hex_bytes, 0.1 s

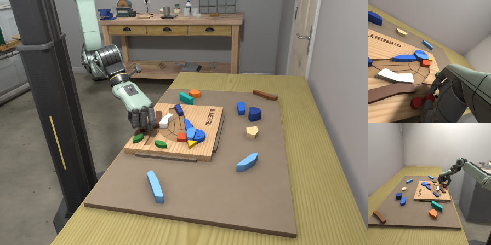R -153 465 834, 2 100 -4, 66 -4 -75, 7, tips 22 37 128, 24 72 131, 8 54 76, -13 51 67. Base. Camera 509, -2 47 88, 100 4 0

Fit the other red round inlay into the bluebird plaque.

800800817800800800FFF800800800800800800800800800800800800800800800
